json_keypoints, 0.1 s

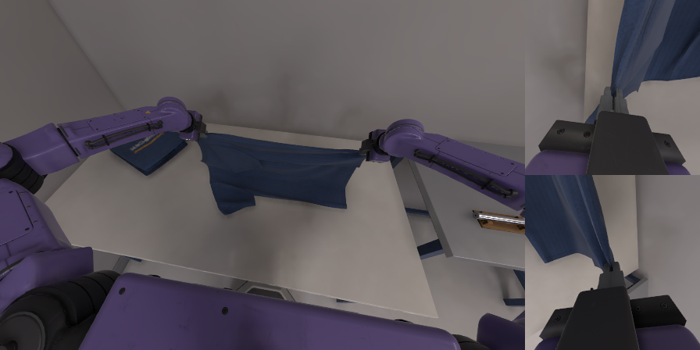R 629 -290 1050, 57 0 -82, 82 -1 57, 4. L 634 328 1049, 56 0 -83, -83 2 -56, 7. Base. Head 9 54. Camera 123 11 1538, 58 9 -81, 15 -99 0
{"right": {"points": [561.2, -289.4, 1148.5, 619.6, -289.8, 1043.0, 639.1, -289.9, 1056.5]}, "left": {"points": [566.8, 328.1, 1148.0, 623.2, 327.9, 1041.2, 645.5, 327.4, 1056.4]}, "base": [0.0, 0.0, 0.000], "head": [0.149, 0.949]}

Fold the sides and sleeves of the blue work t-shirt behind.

{"right": {"points": [547.1, -289.4, 1140.3, 606.3, -289.9, 1035.3, 624.4, -290.0, 1047.8]}, "left": {"points": [552.8, 328.0, 1139.8, 609.0, 327.8, 1032.9, 631.8, 327.4, 1048.5]}, "base": [0.1, 0.0, 0.000]}
